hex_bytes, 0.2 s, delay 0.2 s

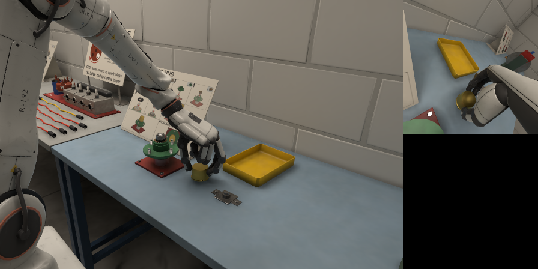R 5 447 804, 0 100 -1, 98 0 -20, 48, tips 22 31 176, 34 101 178, 9 99 177, -14 58 82, -30 58 74. Camera 492, 1 39 92, 100 -2 0

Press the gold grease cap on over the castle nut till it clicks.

8896CB63B800800800C1E800800800800800800800800800800800800800800800
